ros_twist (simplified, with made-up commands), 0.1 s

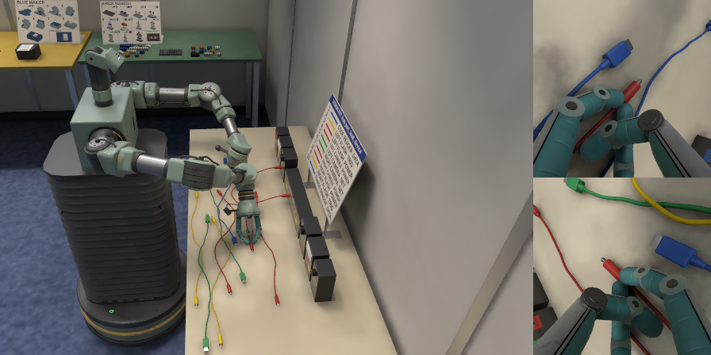R 527 -384 14, 4 -68 -73, -4 73 -68, 14, tips 0 28 102, 8 1 144, -8 2 145. L 507 108 14, -3 68 -73, -3 73 68, 14, tips 0 -28 101, 8 -2 144, -8 -2 144. Base. Camera 402 -1465 1127, 12 79 -60, 99 -13 4

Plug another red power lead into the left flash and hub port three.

right_twist: {linear: {x: 0.022, y: 0.041, z: 0.089}, angular: {x: -0.01, y: -0.03, z: 0.30}}
right_gripper: {position: 0.000}
right_thumb: {thumb_x: 0.000, thumb_y: 0.000, thumb_z: 0.000}
right_index: {index_x: 0.000, index_y: 0.000, index_z: 0.000}
right_middle: {middle_x: 0.000, middle_y: 0.000, middle_z: 0.000}
left_twist: {linear: {x: 0.027, y: 0.005, z: 0.088}, angular: {x: 0.00, y: 0.01, z: -0.35}}
left_gripper: {position: 0.000}
left_thumb: {thumb_x: 0.000, thumb_y: 0.000, thumb_z: 0.000}
left_index: {index_x: 0.000, index_y: 0.000, index_z: 0.000}
left_middle: {middle_x: 0.000, middle_y: 0.000, middle_z: 0.000}
cmd_vel: {linear: {x: 0.000, y: 0.000}, angular: {z: 0.00}}
